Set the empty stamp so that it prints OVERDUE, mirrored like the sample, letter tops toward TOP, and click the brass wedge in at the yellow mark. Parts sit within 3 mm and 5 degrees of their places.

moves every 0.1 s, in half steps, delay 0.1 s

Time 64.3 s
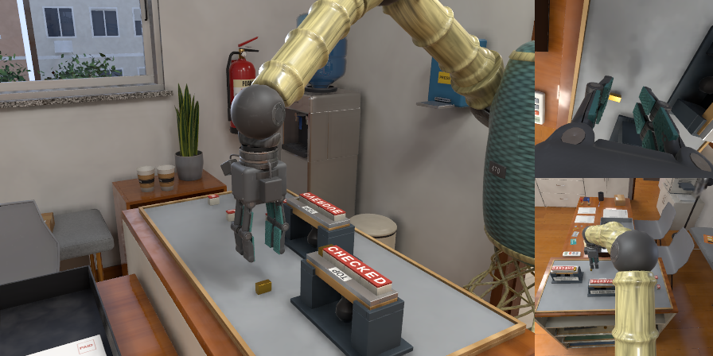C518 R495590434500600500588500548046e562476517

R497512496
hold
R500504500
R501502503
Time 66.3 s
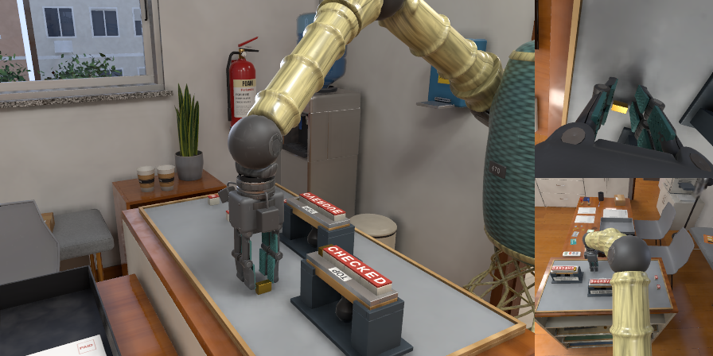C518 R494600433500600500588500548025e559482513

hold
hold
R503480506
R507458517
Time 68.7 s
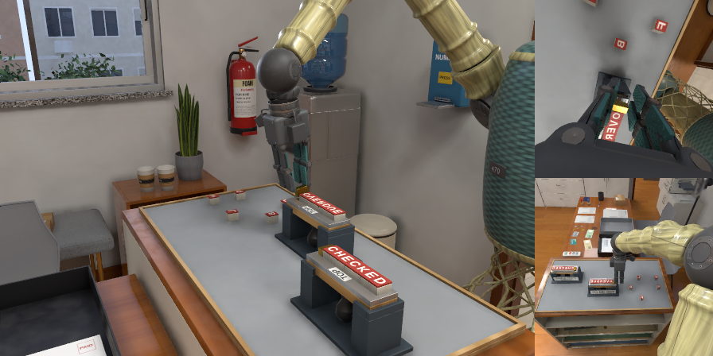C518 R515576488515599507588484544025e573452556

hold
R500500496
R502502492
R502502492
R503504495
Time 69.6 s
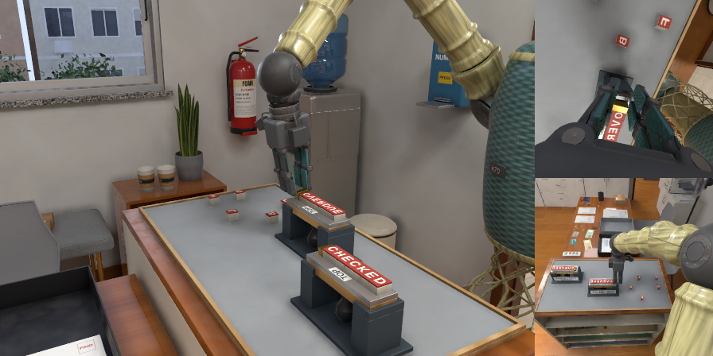C518 R515578486515599507588484544025e573453554

R498500499
R499500497
R501504498499500502500
R501506498498500504500
R502504501494500511500
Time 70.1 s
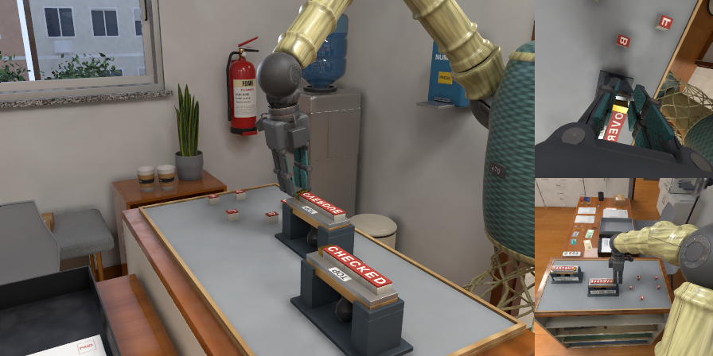C518 R515579486514599507588484544025e573453554

R504504502492500516500
R505504503491500518500
R504506502492500516500
R502506501494500511500
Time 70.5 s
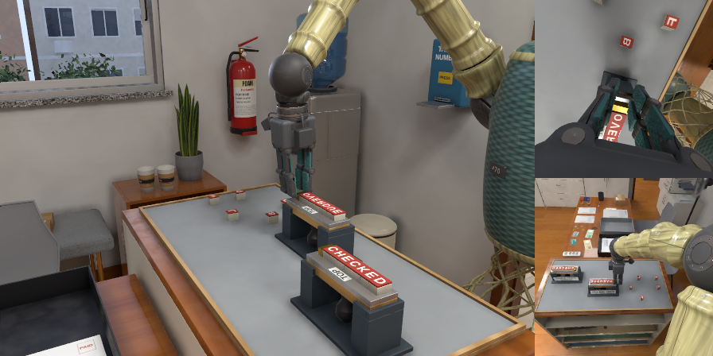C518 R516579486503600501589497545025e578448556

hold
hold
R500502500
R500500500502502501512e496502503
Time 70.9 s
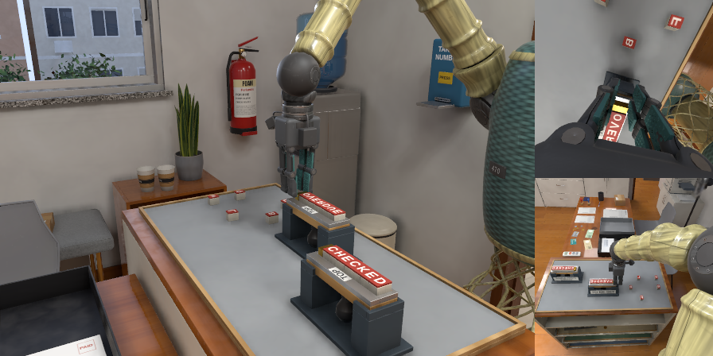C518 R516579487500600499589501545025e579447557

R500500500e496502503
hold
hold
R502496501
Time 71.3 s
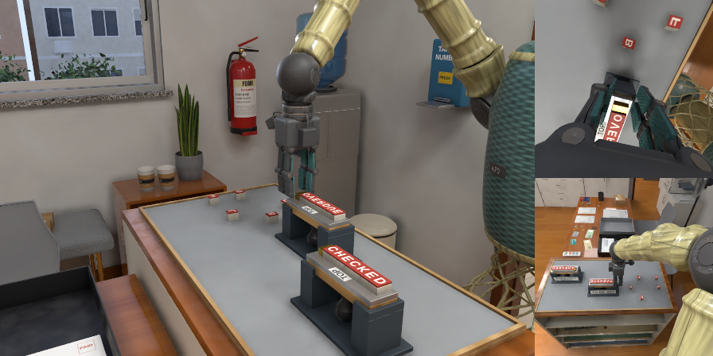C518 R516579487499600500590501544037e579448557

R500486500
R500478500500498500500
R501482498
hold
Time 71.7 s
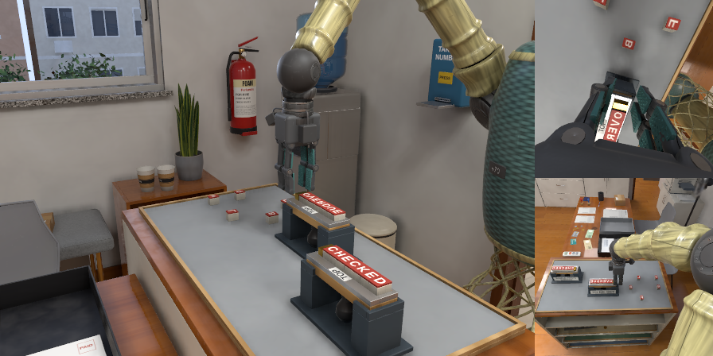C518 R516576487499600500589501545037e580446558

hold
R500500500501500498463
R500500500
hold
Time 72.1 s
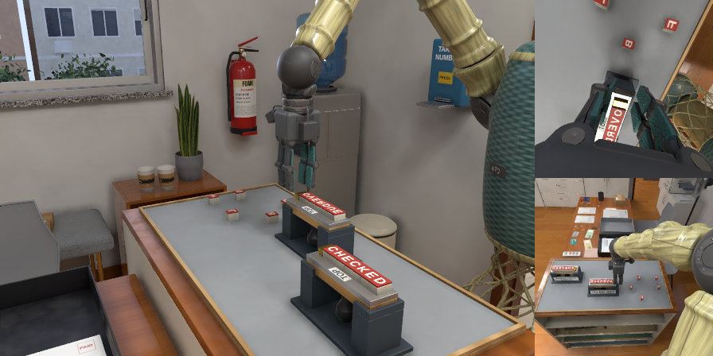C518 R516576487500600500589500545031e580447558

hold
hold
hold
hold
R500508500
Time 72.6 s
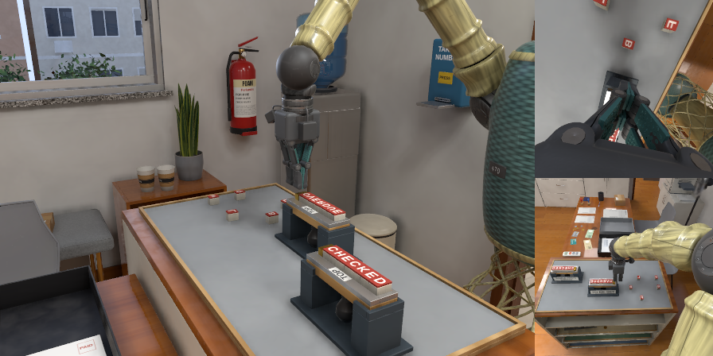C518 R516576487500600500589500545000e580447558

R500516500
R500522500
R500520500
R502524501
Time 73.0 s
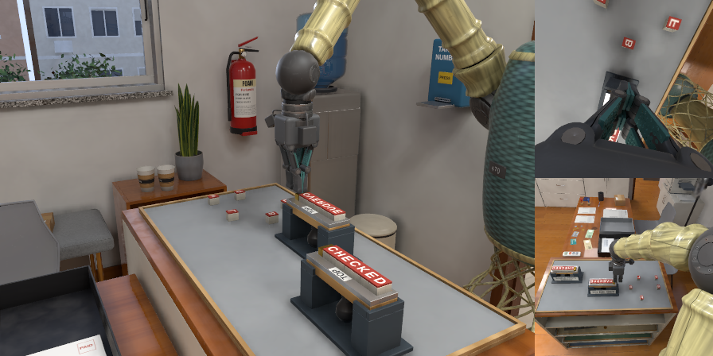C518 R516578487500600500589500545000e579448557

R500530500500500500500
R500534500
hold
R500534500
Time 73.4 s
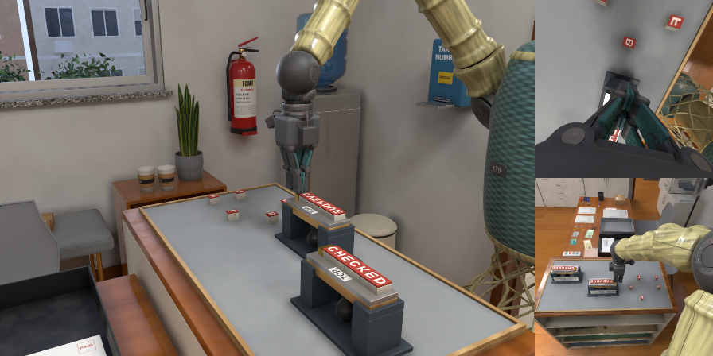C518 R516579487500600498589501545000e578448558

hold
hold
R501518498
R501506498
R501494498
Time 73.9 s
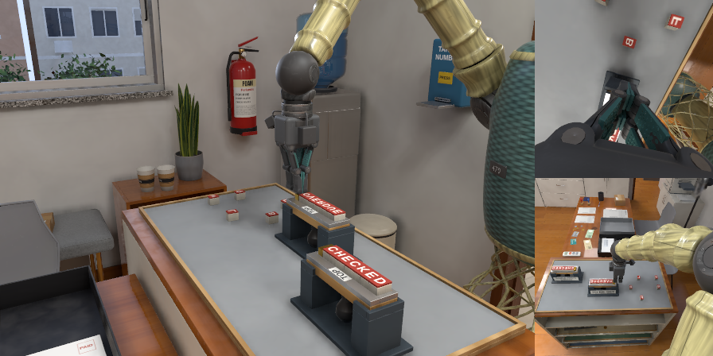C518 R516579487500600498589501545000e578448558

R500486500502500501531
R500486500
hold
R500500500
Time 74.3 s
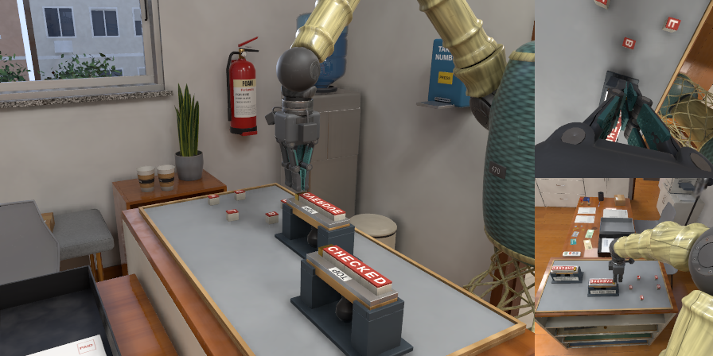C518 R516577487500600500589500545027e580447557

Re497502505
hold
R500502500
R501510498
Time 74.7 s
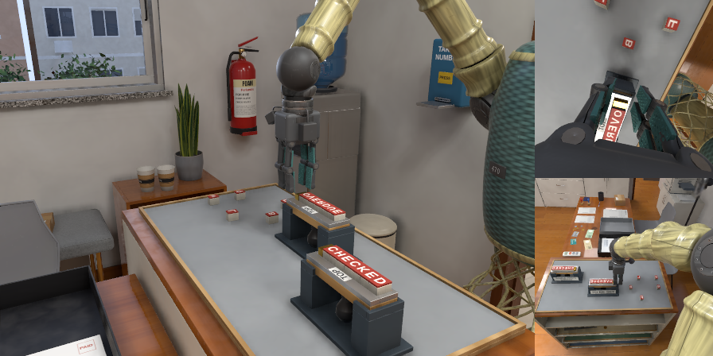C518 R516577487500600500589500545037e580447558

R501518498
R500516500
hold
hold
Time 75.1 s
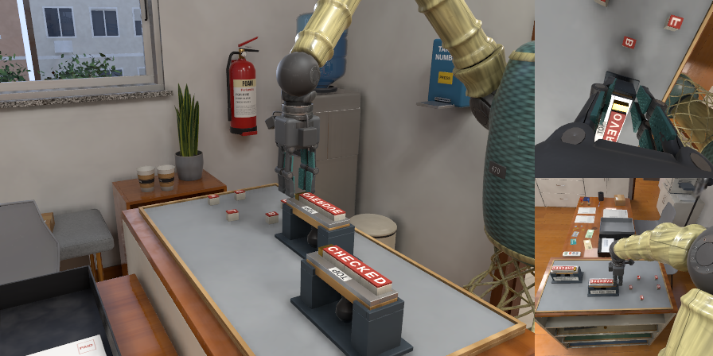C518 R516580487500600500589500545037e579448557

R500500500500500500463
R500500500
hold
hold
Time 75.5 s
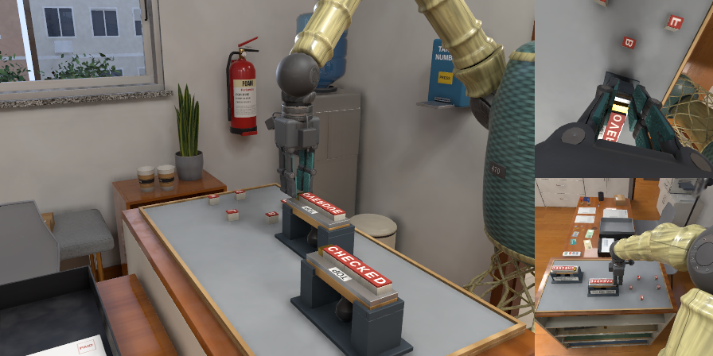C518 R516580487500600500589500545025e579448557

hold
hold
R500496500
R500492500
R501492498
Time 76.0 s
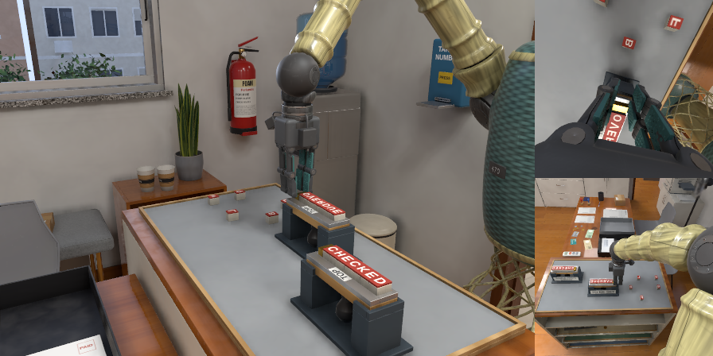C518 R516579487500600500589500545025e579447556

R501494498
hold
hold
R500502500
R500506500
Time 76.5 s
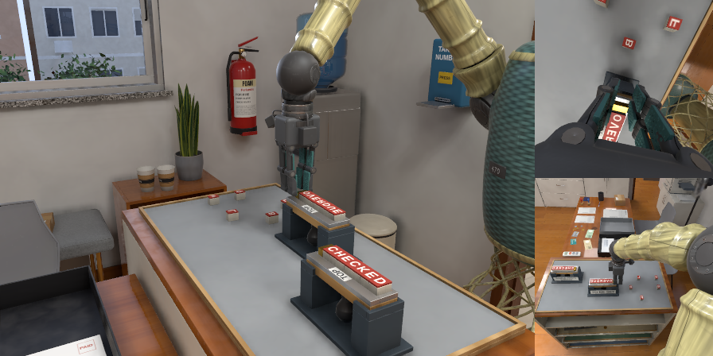C518 R516579487500600500589500545025e579447556

R500506500
R500504500500502500512
hold
hold
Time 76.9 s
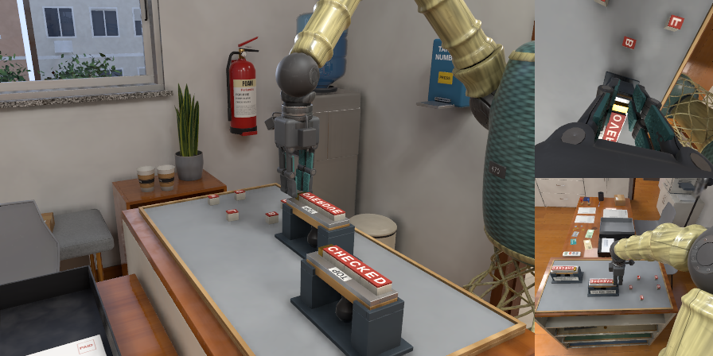C518 R516580487500600499589500545025e579448557

hold
R500498500
R500484500
R501464498500500500509e513490514
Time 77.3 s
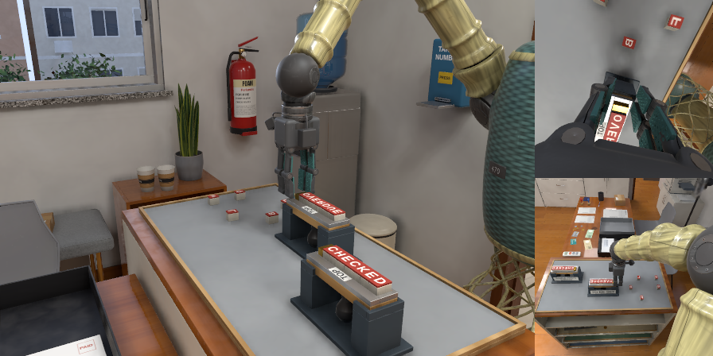C518 R516579487500600500589500545037e579447557

R505434494e524480519
R510410485500500500522e535472516
R516398470e542470506
R521398455502500501517e541472494
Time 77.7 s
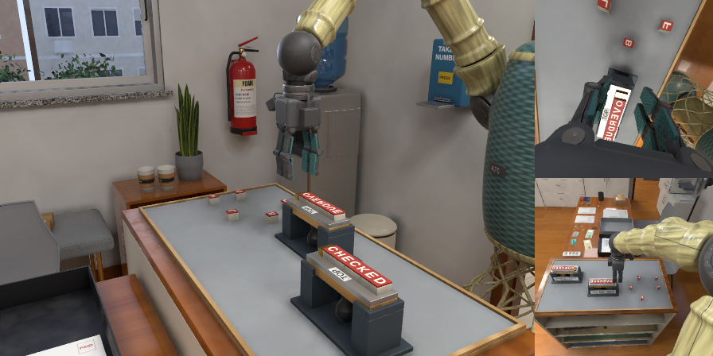C518 R517564484500600499589501545060e587442560

R528408442
R531424440501500498508
R525446452
R514468469
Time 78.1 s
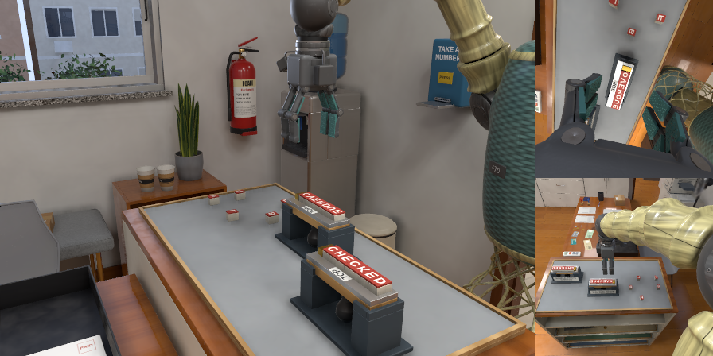C518 R523545473500600500589500545080e594437555

R505488487
R502498496
hold
hold
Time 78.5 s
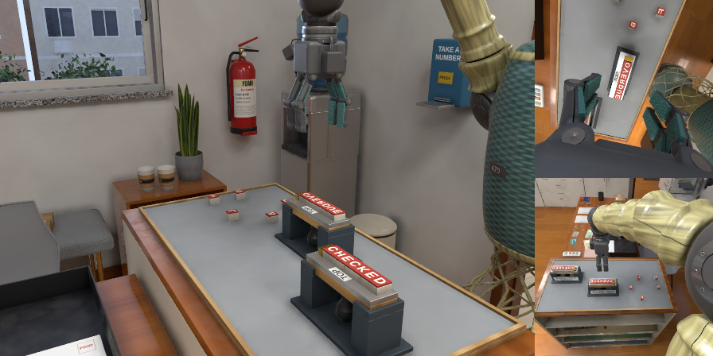C518 R524542470500600500590500545080e595437554

hold
hold
hold
hold
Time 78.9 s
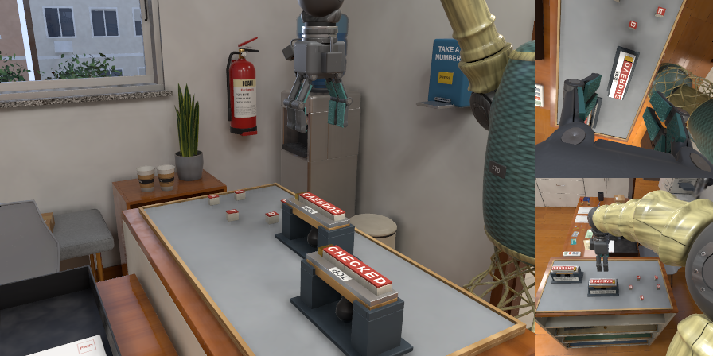C518 R524542470500600500589500545080e595437554

hold
hold
hold
hold
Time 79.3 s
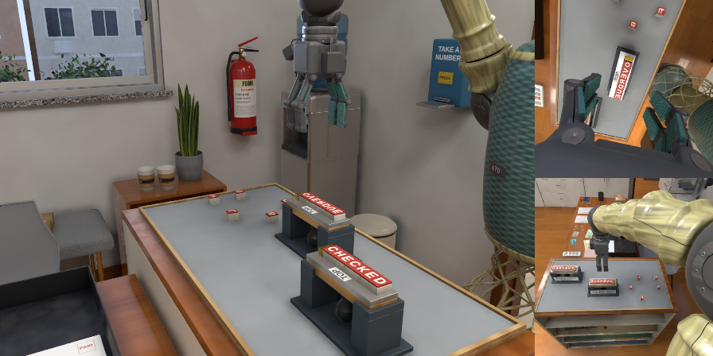C518 R524542470500600500589500545080e595437554

done
